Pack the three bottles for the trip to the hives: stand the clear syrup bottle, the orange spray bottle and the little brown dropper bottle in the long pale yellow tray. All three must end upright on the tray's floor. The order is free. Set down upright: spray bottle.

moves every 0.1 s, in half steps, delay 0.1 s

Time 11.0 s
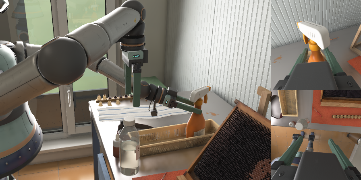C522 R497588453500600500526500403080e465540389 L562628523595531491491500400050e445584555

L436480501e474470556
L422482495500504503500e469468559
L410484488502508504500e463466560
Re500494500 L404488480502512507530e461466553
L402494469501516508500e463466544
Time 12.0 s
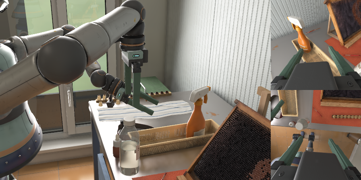C522 R497588453500600500526500403080e465540389 L515622512587541474471501404080e428568580

L407506447504520511500e492476501
L413508439504520511500e502478494
L425510434504520511500
L436510429505518509500
L449510432504514508500
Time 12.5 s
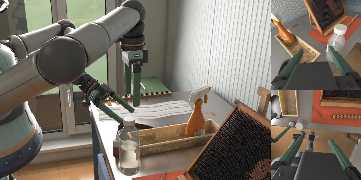C522 R497587453500600500526500403080e465540389 L491624496577551460454500411080e426563581

L462508442502512507500e530490465
L475506460502508504500
L486504476502506501500
L494502488
hold
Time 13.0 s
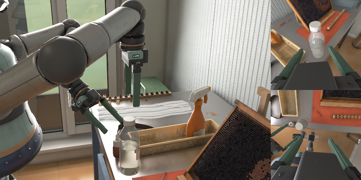C522 R497588453500600500526500403080e465540389 L481626483570556455446500416080e433561573

hold
hold
L505504497
L512510491
L521516486
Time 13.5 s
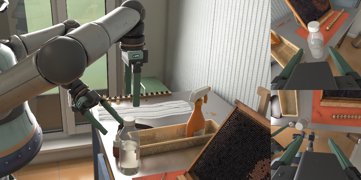C522 R497588453500600500526500403080e465540389 L482627482570556455445500416080e434562572

L530522481499500502500
L539530472
L545534469e528524461
L545536469e528522458
L539534472e523524464
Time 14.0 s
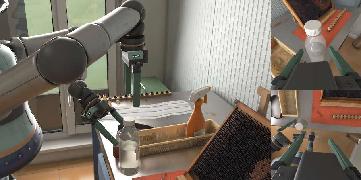C522 R497588453500600500526500403080e465540389 L492634476569556454445499416080e440567565

L532524479e517518472
L522518484e512514479
L515510491e506510489
L508506496e503506492
L504502498e502504494
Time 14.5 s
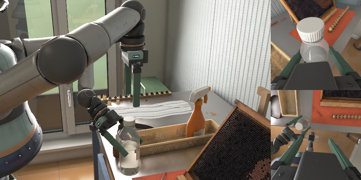C522 R497588453500600500526500403080e465540389 L499640471569556454445499416080e444572558

Le500502500
hold
L500498500500498500497
hold
L498500499500500500497
